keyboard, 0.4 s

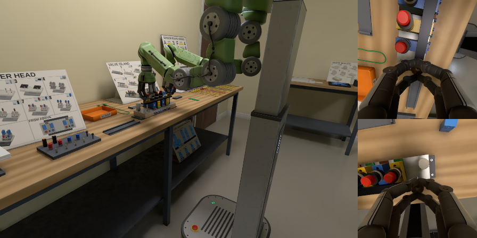R -48 290 1307, 0 100 0, 64 0 77, 0, tips 19 -5 144, 18 7 146, -18 5 145, -18 -6 146. L -167 289 1126, 0 100 0, 92 0 -40, 0, tips 20 1 143, 18 -5 146, -18 -4 145, -18 4 145. Base. Camera 397, 1 34 94, 100 -4 0

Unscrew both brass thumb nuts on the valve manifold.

R> q20 L> q20
